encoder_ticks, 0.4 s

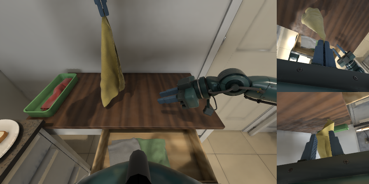R joints 90 67 -94 129 -81 33 -14, 410 -92 985, 29 77 -58, -94 35 -1, 27. L joints 140 17 -113 62 135 -98 56, 492 97 1246, 12 -13 -98, 22 -96 15, 2. Torso joints 345. Base. Head 0 42. Camera 113 0 1280, 74 0 -67, 0 -100 0
3078,2806,980,3510,1128,2424,1883,27,3641,2243,764,2757,3586,936,2686,2,345,0,0,2048,2048,2525

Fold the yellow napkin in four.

3060,2805,945,3534,1018,2310,1976,27,3655,2214,732,2733,3626,937,2861,3,346,0,0,2048,2048,2525
